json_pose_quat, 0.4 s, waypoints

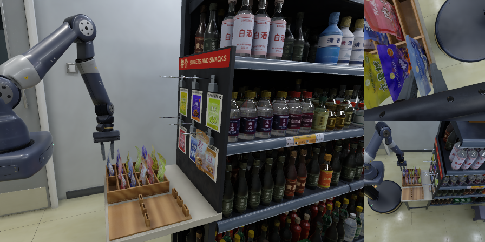R 376 136 831, 2 -28 -96, -100 0 -2, 25. Camera 370 -758 1203, 37 90 -22, 93 -37 3
{"arm": {"position": [0.376, 0.136, 0.831], "rotation": [0.094, 0.701, -0.699, 0.105], "gripper": 0.025}}

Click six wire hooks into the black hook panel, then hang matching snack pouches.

{"arm": {"position": [0.375, 0.136, 0.831], "rotation": [0.093, 0.701, -0.699, 0.106], "gripper": 0.002}}
